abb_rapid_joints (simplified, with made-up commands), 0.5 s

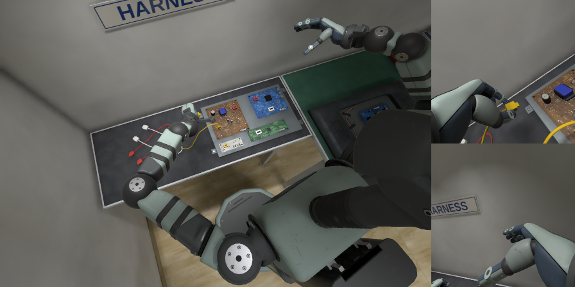R joints 138 92 79 118 51 -9 -10, 480 -306 457, 36 80 -48, 93 -36 9, 81, tips 13 -10 103, 18 89 104, 3 90 105, -11 90 102. L joints 88 32 75 93 31 27 -43, 592 43 124, 8 -32 -94, -98 14 -13, 6, tips 13 -25 104, 14 -51 105, 6 -37 55, -8 -36 49. Torso joints 764. Base. Camera 163 221 985, 29 -19 -94, -53 -85 1
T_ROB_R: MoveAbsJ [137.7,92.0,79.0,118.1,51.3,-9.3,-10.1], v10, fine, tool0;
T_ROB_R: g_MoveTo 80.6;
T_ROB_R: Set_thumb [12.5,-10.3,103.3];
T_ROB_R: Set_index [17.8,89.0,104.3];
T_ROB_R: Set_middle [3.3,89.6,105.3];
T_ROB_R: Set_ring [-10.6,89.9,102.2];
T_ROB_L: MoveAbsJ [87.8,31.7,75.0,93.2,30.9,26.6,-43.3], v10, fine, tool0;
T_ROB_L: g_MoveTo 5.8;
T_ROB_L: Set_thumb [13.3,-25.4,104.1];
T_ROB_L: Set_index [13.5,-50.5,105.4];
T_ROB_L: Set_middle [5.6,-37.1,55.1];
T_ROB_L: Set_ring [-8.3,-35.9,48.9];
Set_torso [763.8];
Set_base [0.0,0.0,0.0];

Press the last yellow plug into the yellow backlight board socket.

T_ROB_L: MoveAbsJ [91.8,32.8,69.3,100.2,26.4,22.9,-60.5], v80, fine, tool0;
T_ROB_L: g_MoveTo 0.0;
T_ROB_L: Set_thumb [13.9,-30.4,102.9];
T_ROB_L: Set_index [14.1,-46.2,104.2];
T_ROB_L: Set_middle [5.0,-37.2,54.9];
T_ROB_L: Set_ring [-8.3,-35.8,49.0];
Set_base [0.1,0.0,0.0];
